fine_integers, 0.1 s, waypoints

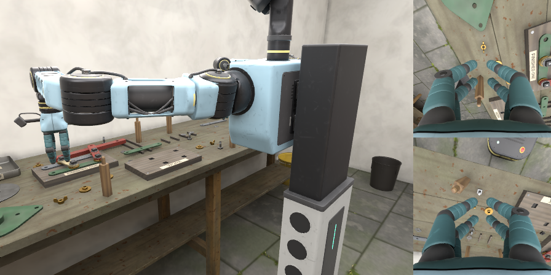R 440 -196 986, 0 0 -100, -24 97 -1, 14, tips 19 -15 131, 19 15 131, -19 15 131, -19 -15 131. L 459 483 972, 0 0 -100, 94 -34 0, 15, tips 19 15 131, 19 -16 131, -19 -16 131, -19 18 131. Base. Camera -374 706 1262, 68 -67 -30, -70 -71 0
44010,-19609,98643,-3806,31163,-80,1374,1865,-1500,13126,1857,1494,13089,-1857,1517,13131,-1857,-1467,13111,45890,48344,97234,-25713,-17984,51,1490,1876,1512,13117,1857,-1598,13100,-1857,-1597,13094,-1857,1838,13112,0,0,0

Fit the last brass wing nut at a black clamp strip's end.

43997,-19552,98656,-3805,31154,55,1429,1893,-1670,13156,1857,1358,13042,-1857,1566,13099,-1857,-1504,13122,46595,49421,90332,-25798,-17867,26,155,1877,796,12922,1857,-544,12802,-1857,-544,12796,-1857,766,12813,-3,36,0
